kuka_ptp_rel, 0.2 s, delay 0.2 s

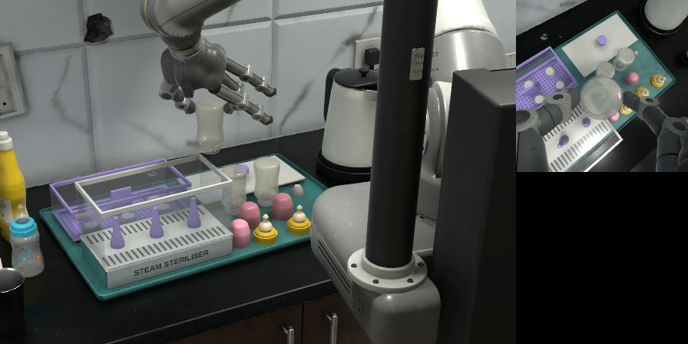R joints 15 54 67 106 116 -92 50, 642 204 279, 49 -31 -81, -44 -90 7, 51, tips 0 -39 176, 30 112 167, 0 35 178, -30 111 167. Torso joints 884. Base. Camera -810 524 874, 86 -25 -44, -27 -96 1

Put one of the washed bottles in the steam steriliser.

PTP_REL {A1 -4.48, A2 -0.01, A3 0.06, A4 -0.60, A5 1.16, A6 -1.07, A7 1.91}
GRIP(36.4)
